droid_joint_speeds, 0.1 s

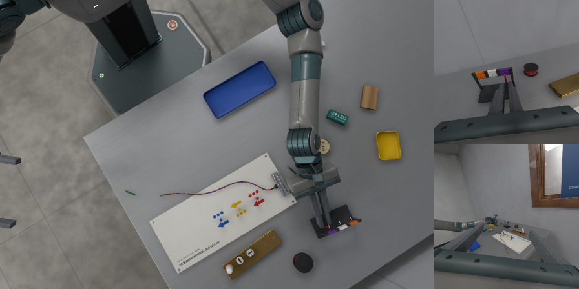R joints -11 36 64 126 -62 81 -16, 393 -452 1109, 72 69 -7, 65 -70 -30, 128. L joints 55 19 -59 73 -161 44 41, 901 85 842, 83 -22 -51, -26 -97 0, 11. Torso joints 675. Base. Camera 653 -109 1892, -10 8 -99, 61 80 0

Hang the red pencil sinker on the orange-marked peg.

[0.00, 0.00, 0.00, 0.00, 0.00, 0.00, 0.00, 0.00, 0.00, 0.00, 0.00, 0.00, 0.00, 0.00, 0.00, 0.92, 0.000, 0.000, 0.000, 0.00]
